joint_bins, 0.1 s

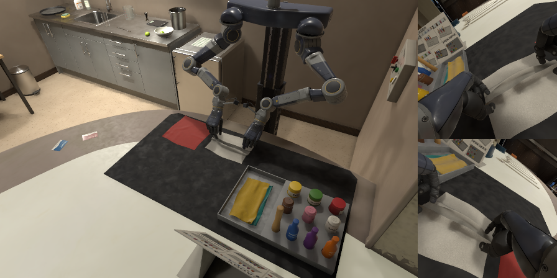R joints 52 49 -112 102 10 -59 77, 465 -85 40, 4 16 -99, 100 1 5, 11, tips 15 28 125, 15 65 125, 7 43 74, -10 40 66, -21 39 59. L joints 39 70 -124 101 14 -53 103, 466 83 40, 4 -16 -99, -100 2 -5, 12, tips 15 -28 124, 15 -66 126, 6 -43 74, -10 -41 66, -21 -39 60. Torso joints 789. Base. Camera 1401 453 989, -62 -40 -67, -51 86 -4

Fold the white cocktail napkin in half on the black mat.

127 127 128 128 127 128 129 31 128 128 128 128 128 128 128 128 128 128 128 128 128 128 128 129 128 128 129 127 127 128 32 128 128 128 128 128 128 128 128 128 128 128 128 128 128 128 128 128 128 128
